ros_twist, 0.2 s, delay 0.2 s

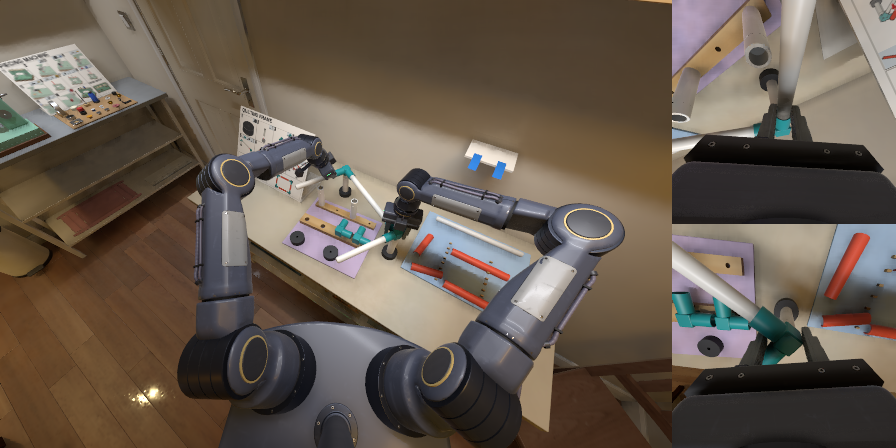R 486 -145 140, 0 0 -100, -20 -98 0, 50. L 743 103 156, 45 -27 -85, 80 53 26, 19. Base. Camera 47 8 774, 58 7 -81, 11 -99 0

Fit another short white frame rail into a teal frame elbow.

right_twist: {linear: {x: -0.001, y: 0.003, z: 0.002}, angular: {x: 0.00, y: 0.00, z: 0.00}}
right_gripper: {position: 0.065}
left_twist: {linear: {x: -0.002, y: 0.008, z: -0.002}, angular: {x: 0.00, y: 0.00, z: 0.00}}
left_gripper: {position: 0.000}
cmd_vel: {linear: {x: 0.000, y: 0.000}, angular: {z: 0.00}}
